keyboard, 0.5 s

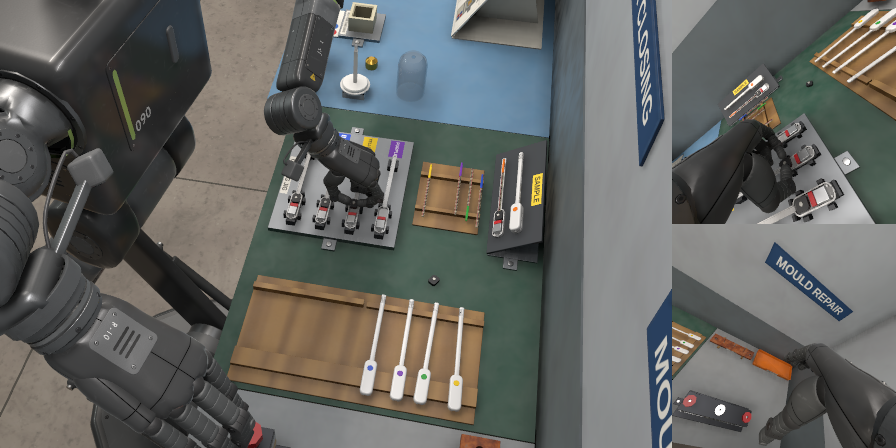R -133 608 273, 0 100 0, 93 0 -35, 96, tips 15 -12 123, 21 106 124, 4 106 125, -13 107 122, -28 104 102. L 30 1078 854, 0 100 -1, -99 0 17, 3, tips 18 -33 107, 19 -58 109, 7 -44 65, -10 -42 57, -22 -42 52. Base. Camera 1102, 0 80 60, 100 0 0

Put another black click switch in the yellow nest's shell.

L> d1 f7 s1 k1 x3 thumb 0 3 1 index -1 -3 2
